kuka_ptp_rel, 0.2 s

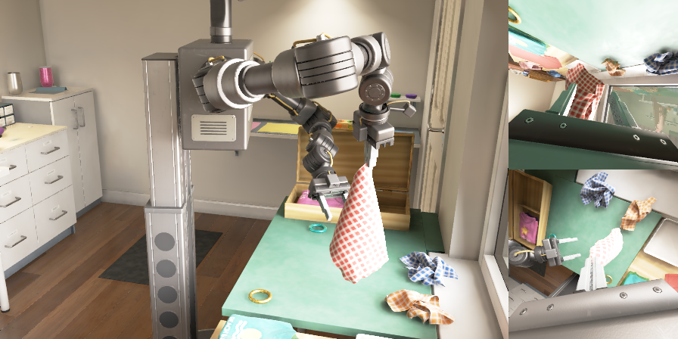R joints 111 55 -99 126 -71 17 -37, 444 -261 379, 6 32 -95, 38 -88 -27, 2. L joints 54 18 -98 112 -10 -37 63, 397 -125 178, 27 -80 -53, 95 32 0, 61. Torso joints 801. Base. Camera 209 -1473 742, -4 95 -31, 100 4 1

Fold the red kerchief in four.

R: PTP_REL {A1 1.00, A2 0.02, A3 -1.50, A4 0.01, A5 1.04, A6 -0.10, A7 6.84}
R: GRIP(3.3)
L: PTP_REL {A1 -1.75, A2 -0.55, A3 0.01, A4 0.76, A5 2.62, A6 -3.34, A7 -1.47}
